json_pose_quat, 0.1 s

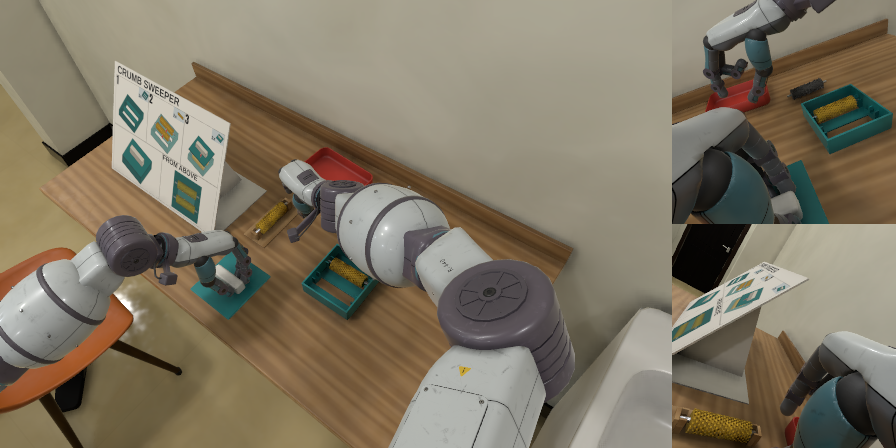R 860 147 116, 25 31 -92, 59 70 39, 22, tips 22 28 153, 23 87 155, 9 54 93. L 638 198 84, -7 -25 -97, -95 31 -1, 19, tips 21 -37 153, 30 -76 154, 6 -77 155. Camera 238 -253 972, 54 27 -80, 34 -94 -8
{"right": {"position": [0.860, 0.147, 0.116], "rotation": [0.065, 0.336, 0.920, 0.191], "gripper": 0.022, "thumb": [0.022, 0.028, 0.153], "index": [0.023, 0.087, 0.155], "middle": [0.009, 0.054, 0.093]}, "left": {"position": [0.638, 0.198, 0.084], "rotation": [0.103, 0.581, -0.803, 0.079], "gripper": 0.019, "thumb": [0.021, -0.037, 0.153], "index": [0.030, -0.076, 0.154], "middle": [0.006, -0.077, 0.155]}}

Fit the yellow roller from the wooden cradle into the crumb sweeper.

{"right": {"position": [0.857, 0.171, 0.119], "rotation": [0.052, 0.258, 0.944, 0.198]}, "left": {"gripper": 0.003, "thumb": [0.024, -0.054, 0.148], "index": [0.029, -0.064, 0.150], "middle": [0.006, -0.073, 0.153]}}
